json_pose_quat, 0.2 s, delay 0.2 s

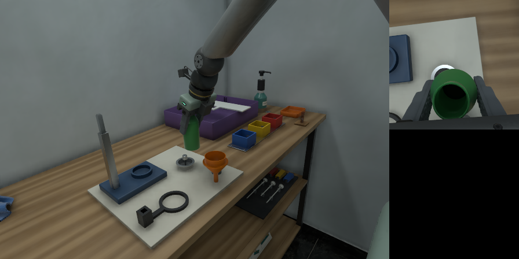R 631 -11 146, 40 -1 -92, -3 -100 0, 51. Base. Camera 146 463 418, 65 -66 -38, -73 -68 -6
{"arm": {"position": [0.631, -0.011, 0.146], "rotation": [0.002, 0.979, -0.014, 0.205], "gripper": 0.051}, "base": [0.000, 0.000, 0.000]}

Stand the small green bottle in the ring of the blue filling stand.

{"arm": {"position": [0.672, 0.078, 0.158], "rotation": [-0.013, 0.977, 0.061, 0.203], "gripper": 0.045}}
